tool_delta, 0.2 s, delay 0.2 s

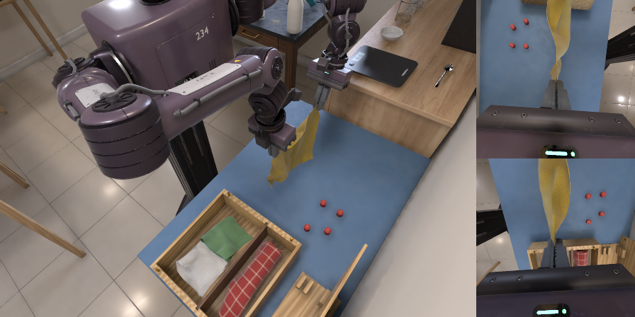R 31 619 469, 5 100 7, 76 0 -65, 2. L 175 619 631, -22 94 -26, -76 0 65, 2. Base. Camera 901, -8 80 59, 99 10 0

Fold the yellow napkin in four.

R500500500500500500498 L500500500500500500498 B500500500
